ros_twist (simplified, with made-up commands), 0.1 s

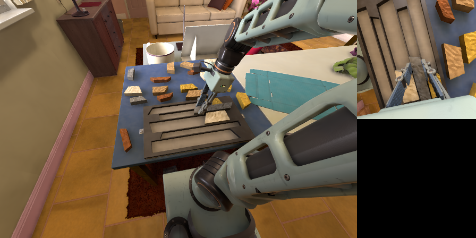R 327 -41 853, 0 24 -97, 100 -1 0, 32. Base. Camera -8 122 1252, 58 -10 -81, -18 -98 0

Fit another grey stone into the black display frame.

twist: {linear: {x: 0.001, y: 0.006, z: -0.012}, angular: {x: 0.00, y: 0.00, z: 0.00}}
gripper: {position: 0.021}
cmd_vel: {linear: {x: 0.000, y: 0.000}, angular: {z: 0.00}}
